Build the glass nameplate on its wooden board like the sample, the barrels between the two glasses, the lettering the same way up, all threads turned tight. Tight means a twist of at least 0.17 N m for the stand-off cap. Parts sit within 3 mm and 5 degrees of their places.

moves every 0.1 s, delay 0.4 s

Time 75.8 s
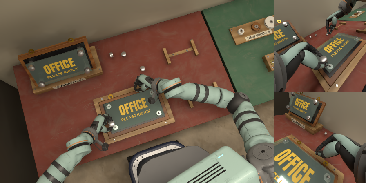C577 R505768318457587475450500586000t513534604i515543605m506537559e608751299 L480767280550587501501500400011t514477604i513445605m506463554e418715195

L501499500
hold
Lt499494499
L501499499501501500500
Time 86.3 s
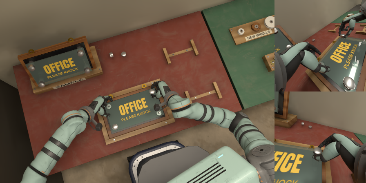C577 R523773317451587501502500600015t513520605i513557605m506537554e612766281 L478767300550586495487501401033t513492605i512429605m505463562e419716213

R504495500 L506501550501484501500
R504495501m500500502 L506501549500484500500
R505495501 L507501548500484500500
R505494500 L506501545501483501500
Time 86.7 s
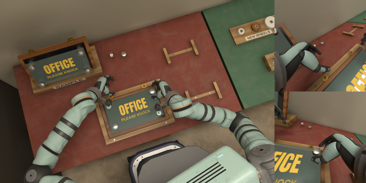C577 R524773317451587501502500600026t512512605i513566605m506537560e613766281 L480768323550586505510500401033t513492605i512429605m505463562e425724230

R506493501 L506503540501484501500
R506493501 L505508533500488501500
R506494500 L503513526500493501500
R505494500 L502515516
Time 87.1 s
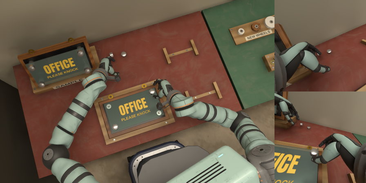C577 R526771318451587501502500600027t512512605i513566605m506537562e614765281 L482769346548586516533499406033t513492605i512429605m505463562e436729247

R504494501 L501515506
R504494500 L500508501501499500500
R503495500 L500501499
R503496500
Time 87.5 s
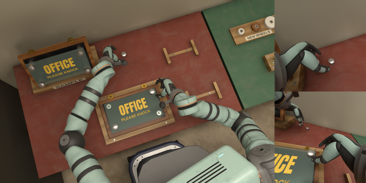C577 R528769318451587501502500600027t512512605i513566605m506537562e615765281 L484774360544587523547499412033t513492605i512429605m505463562e449732258

R503496500
R502497500
R502497500
hold
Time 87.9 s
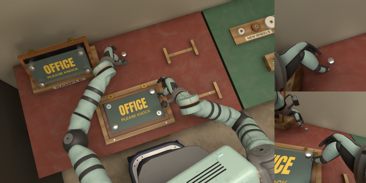C577 R530767319451587501502500600027t512512605i513566605m506537562e615765281 L484778361544586524548500412033t513492605i512429605m505463562e452734259

hold
hold
hold
hold
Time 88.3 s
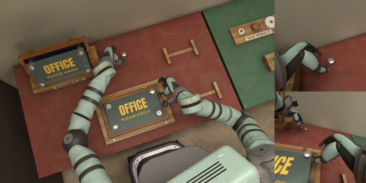C577 R531766319451587501502500600027t512512605i513566605m506537562e616765282 L484778361544586524548500412033t513492605i512429605m505463562e451734259

R499499498 L499498498
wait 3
L510506504t500495500i500505500
L518514509
L516513508500499501500i500505500
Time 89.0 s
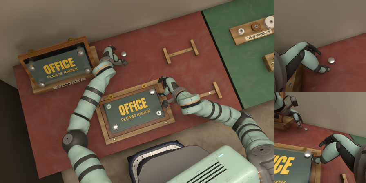C577 R530766319451587501502500600027t512512605i513566605m506537562e616765282 L484778361544586524548500412033t513492605i512429605m505463562e451734259

L510508504t500496500i500504500
L505505501t500498500
L501504499t500494499i501507499m500500498
L500502498t499499500i500501500m500501500
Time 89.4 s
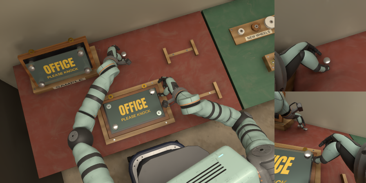C577 R530766319451587501502500600027t512512605i513566605m506537562e616765281 L488782363544587524548500412027t513488605i512433605m505463562e456735261

Lt500495499i501504499m500500499
L500498499t500501500i500498500m500500501
hold
Lt500499500i500500501
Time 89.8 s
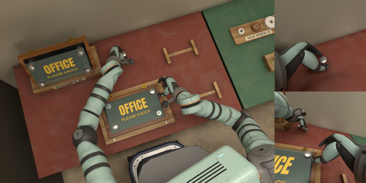C577 R530766319451587501502500600027t512512605i513566605m506537562e616765282 L490785364543587524548500412020t513484604i513439605m505463561e459736263

L500500499t500496500i500503500
L500501499t500495500
Lt500496500i500504500
Lt500496500
Lt500496500i500503500
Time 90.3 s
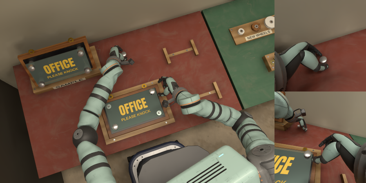C577 R530766319451587501502500600027t512512605i513566605m506537562e616765281 L490785364543587524548500412020t513484604i513438605m505463562e459736263

Li500504500
Lt499496500i499504500
L500499499t500499500i500501500
Lt500495499i500505499m500500499
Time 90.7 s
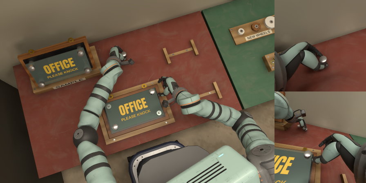C577 R530766319451587501502500600027t512512605i513566605m506537562e616765282 L490786364543587524548500412013t513479604i513442605m505463562e460736263

L501498498t501494498i501505498m500500497
L501492498t501492498i501507498
L500484498t500493498m500500497
L499474496m500500497e490489500
L499466491500499499500e484488497
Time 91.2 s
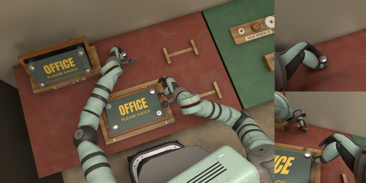C577 R530766319451587501502500600027t512512605i513566605m506537562e616765281 L490786364543587524548500412010t513477605i513444605m505463562e460736263

L496468477500497499500m500500497e476494487
L492475463500497500500
L489484455500497500500
L488493451500497500500
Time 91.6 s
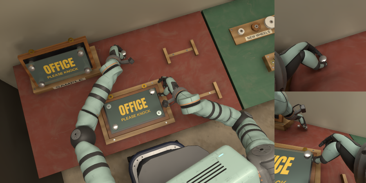C577 R530766319451587501502500600027t512512605i513566605m506537562e616765281 L490780364543587524548500413009t513476604i513444605m505463558e457734262

L489496450500497500500
L489497450499497499500
L489496450499497499500
L489496449499497500500e478495463
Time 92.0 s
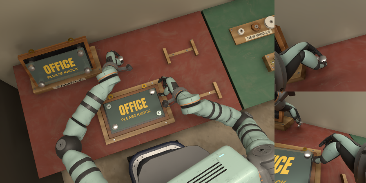C577 R530766319451587501502500600027t512512605i513566605m506537562e616765281 L486769350542587527553501415009t513475604i513444605m505463555e444734252

L489497449499496500500e479492462
L489497451499497500500
L490498456500497500500
L492502463500497500500
